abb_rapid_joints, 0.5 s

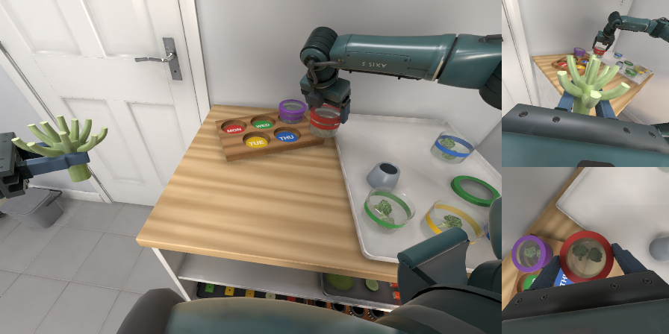R joints 110 55 -112 90 -110 91 101, 537 -432 963, 19 -49 -85, -93 -37 0, 94. L joints 80 68 -84 106 -21 38 -78, 485 143 1028, 26 -94 -20, -96 -26 -1, 33. Torso joints 330. Base. Head -21 43. Camera 106 -30 1263, 68 -27 -68, -37 -93 0
T_ROB_R: MoveAbsJ [110.1,55.3,-112.0,90.0,-109.6,91.0,101.4], vmax, fine, tool0;
T_ROB_R: g_MoveTo 94.1;
T_ROB_L: MoveAbsJ [79.8,67.8,-83.7,106.1,-21.4,37.5,-78.2], vmax, fine, tool0;
T_ROB_L: g_MoveTo 32.5;
Set_torso [329.8];
Set_base [0.0,0.0,0.0];
Set_head [-21.5,43.2];

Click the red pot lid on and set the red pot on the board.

T_ROB_R: MoveAbsJ [106.2,41.2,-109.4,81.2,-108.3,77.8,83.4], vmax, fine, tool0;
T_ROB_R: g_MoveTo 82.1;
T_ROB_L: MoveAbsJ [79.6,67.9,-83.7,106.1,-21.3,37.5,-78.3], vmax, fine, tool0;
T_ROB_L: g_MoveTo 19.6;
